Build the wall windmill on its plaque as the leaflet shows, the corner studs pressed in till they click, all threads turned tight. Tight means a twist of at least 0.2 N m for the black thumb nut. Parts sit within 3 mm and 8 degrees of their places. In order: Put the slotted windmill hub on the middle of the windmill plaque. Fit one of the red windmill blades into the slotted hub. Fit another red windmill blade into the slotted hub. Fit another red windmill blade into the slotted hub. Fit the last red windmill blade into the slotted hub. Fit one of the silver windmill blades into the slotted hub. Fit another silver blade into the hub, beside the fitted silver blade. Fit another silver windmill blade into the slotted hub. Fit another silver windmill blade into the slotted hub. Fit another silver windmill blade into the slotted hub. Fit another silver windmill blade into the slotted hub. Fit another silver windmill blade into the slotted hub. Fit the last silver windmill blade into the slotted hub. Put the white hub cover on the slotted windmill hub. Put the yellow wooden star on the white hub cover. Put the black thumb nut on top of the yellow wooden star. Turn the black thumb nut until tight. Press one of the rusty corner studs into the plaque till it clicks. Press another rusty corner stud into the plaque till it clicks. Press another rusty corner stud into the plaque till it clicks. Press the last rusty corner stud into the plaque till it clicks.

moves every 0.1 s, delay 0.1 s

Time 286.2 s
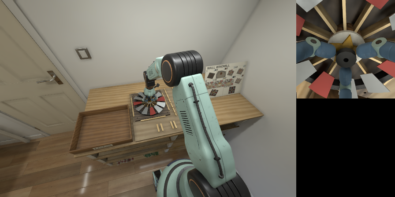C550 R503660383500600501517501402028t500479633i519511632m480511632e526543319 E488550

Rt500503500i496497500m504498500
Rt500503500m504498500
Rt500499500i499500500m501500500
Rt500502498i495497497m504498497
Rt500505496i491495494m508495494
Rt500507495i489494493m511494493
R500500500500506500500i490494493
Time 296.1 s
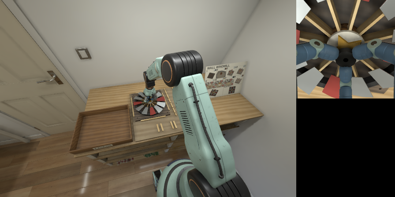C550 R503660383500600501402500517021t500481631i516509632m485509632e526543319 E488550

R500500500499558500500
R500500499499556500500
R500499499500556500500
R500500499500556500500
R500500499500558501500
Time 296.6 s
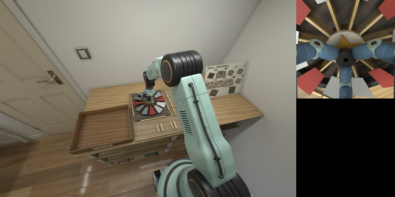C550 R503661383501600501478499598021t500481632i516509632m484509632e525543319 E488550

R500499499500557501500
R500499499500557500500
R500500499500557500500
R500500499500557501500
R500499500500556501500
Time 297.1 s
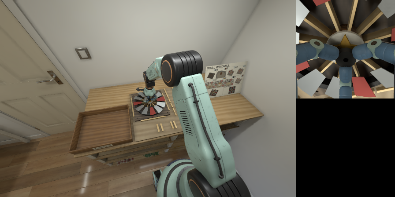C550 R503661383500600501568499574021t500482632i516509632m485509632e525543319 E488550

R500499500499557500500
R499500500499556500500
R499500500500556500500
R499499500500558500500
R500499500500557500500
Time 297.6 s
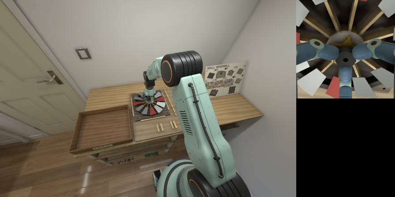C550 R503661383500600500594500466021t500481632i516509632m485509632e525543319 E488550

R500500500500555500500
R499500500500545500500
R499499500500532500500
R499499500500517500500i488496493
hold
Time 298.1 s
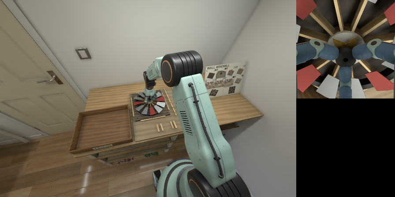C550 R503661383500600501550500413021t500481632i516509632m484509632e525543319 E488550

hold
R500499500500499500500t500504498i491497495m507496495
R500499500500496500500t500501499i497499498m503498498
R499500500500489500500t500499500i501500500m499501500
R499500500500479500500t500497500i503501500m498502500
